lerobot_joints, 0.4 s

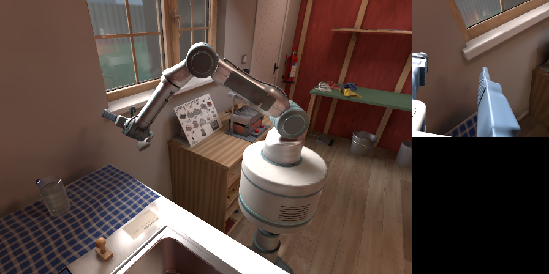R joints -86 51 91 -107 61 0, 286 716 360, 87 44 -23, 24 -77 -59, 90. Torso joints 342. Base. Camera -742 401 822, 87 -8 -48, -8 -100 1
{"j1.pos": -86.2, "j2.pos": 51.4, "j3.pos": 90.7, "j4.pos": -107.1, "j5.pos": 60.9, "j6.pos": 0.1, "grip.pos": 100, "t1.pos": 342.2, "forward.pos": 0.0, "left.pos": 0.0, "turn_left.pos": 0.0}

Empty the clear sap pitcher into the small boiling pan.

{"j1.pos": -93.0, "j2.pos": 56.4, "j3.pos": 90.4, "j4.pos": -122.1, "j5.pos": 59.5, "j6.pos": -5.8, "grip.pos": 100, "t1.pos": 342.2, "forward.pos": 0.0, "left.pos": 0.0, "turn_left.pos": 0.0}
